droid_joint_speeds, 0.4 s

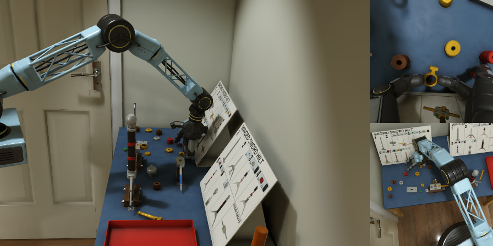R joints 3 59 4 74 5 54 -77, 838 28 6, -14 15 -98, 31 95 10, 27, tips 0 -27 157, 30 112 168, 0 23 160, -30 114 165. Torso joints 447. Camera 113 -1361 791, 42 82 -37, 90 -44 4

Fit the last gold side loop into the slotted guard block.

[0.00, -0.07, 0.03, 0.02, -0.06, 0.07, -0.10, 0.93, 0.000, 0.005, -0.001, 0.000, -0.002, 0.002, 0.000, 0.000, 0.000, 0.000, -0.010, 0.004, 0.000]
